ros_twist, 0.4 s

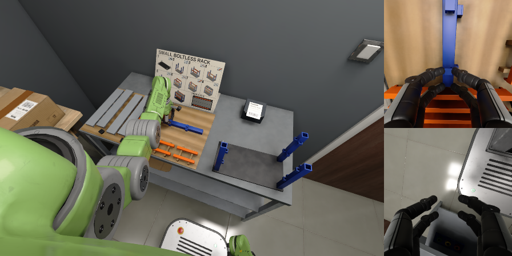R 158 -220 517, -1 -21 -98, -31 93 -19, 40, tips 18 -28 147, 18 28 147, -18 28 147, -18 -28 147. L 611 361 864, 0 0 -100, -100 0 0, 11, tips 18 13 147, 18 -13 146, -18 -13 147, -18 13 147. Base. Head 20 55. Camera 100 25 1624, 54 20 -82, 34 -94 0

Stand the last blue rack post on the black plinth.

right_twist: {linear: {x: 0.000, y: 0.000, z: 0.000}, angular: {x: 0.00, y: 0.00, z: 0.00}}
right_gripper: {position: 0.040}
right_thumb: {thumb_x: 0.000, thumb_y: 0.000, thumb_z: 0.000}
right_index: {index_x: 0.000, index_y: 0.000, index_z: 0.000}
right_middle: {middle_x: 0.000, middle_y: 0.000, middle_z: 0.000}
right_ring: {ring_x: 0.000, ring_y: 0.000, ring_z: 0.000}
left_twist: {linear: {x: -0.001, y: -0.019, z: 0.006}, angular: {x: 0.00, y: 0.00, z: 0.00}}
left_gripper: {position: 0.000}
left_thumb: {thumb_x: 0.000, thumb_y: -0.009, thumb_z: -0.004}
left_index: {index_x: 0.000, index_y: 0.015, index_z: -0.005}
left_middle: {middle_x: 0.000, middle_y: 0.015, middle_z: -0.007}
left_ring: {ring_x: 0.000, ring_y: -0.012, ring_z: -0.006}
cmd_vel: {linear: {x: 0.000, y: 0.000}, angular: {z: 0.000}}
head: {pan: 0.00, tilt: 0.00}
